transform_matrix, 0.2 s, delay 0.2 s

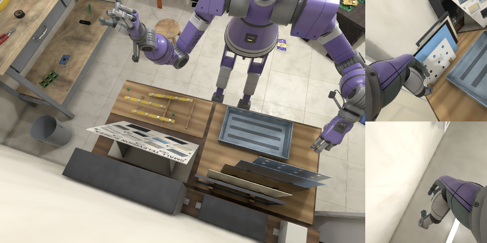R 444 -423 1445, 38 -65 66, 17 75 64, 32, tips 16 15 108, 16 79 110, 6 44 74, -10 40 66. L 461 360 1015, 21 0 -98, -92 34 -19, 30, tips 15 -25 124, 23 -70 126, 7 -70 125, -10 -40 67. Camera 836 -28 1853, -34 -18 -92, -31 95 -7
right matrix: 0.909 0.169 0.382 0.444 0.134 0.748 -0.650 -0.423 -0.395 0.642 0.657 1.445; gripper: 0.032; thumb: 0.016 0.015 0.108; index: 0.016 0.079 0.110; middle: 0.006 0.044 0.074; ring: -0.010 0.040 0.066
left matrix: -0.335 -0.919 0.205 0.461 -0.939 0.343 0.001 0.360 -0.071 -0.193 -0.979 1.015; gripper: 0.030; thumb: 0.015 -0.025 0.124; index: 0.023 -0.070 0.126; middle: 0.007 -0.070 0.125; ring: -0.010 -0.040 0.067

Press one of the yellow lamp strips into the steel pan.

right matrix: 0.808 0.301 0.507 0.466 0.350 0.447 -0.823 -0.515 -0.474 0.843 0.255 1.355; thumb: 0.016 0.014 0.108; index: 0.015 0.079 0.110; middle: 0.006 0.044 0.075
left matrix: -0.335 -0.920 0.205 0.461 -0.939 0.343 0.001 0.360 -0.071 -0.192 -0.979 1.015; index: 0.023 -0.069 0.125
